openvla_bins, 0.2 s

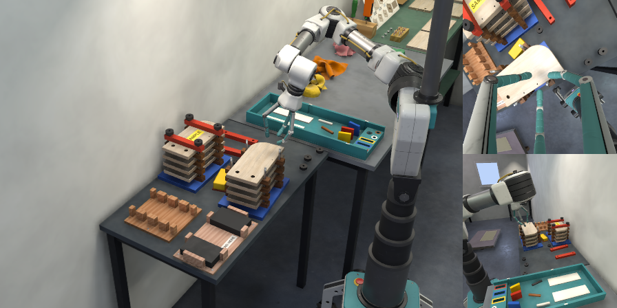R 159 -62 2196, -28 74 61, 96 26 12, 42, tips 0 -27 199, 24 13 199, -24 14 200. Base. Camera 1437, 0 -82 -57

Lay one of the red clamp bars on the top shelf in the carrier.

115 120 167 130 109 106 61 128 128 128 128 128 128 128 128 128 128 128 128
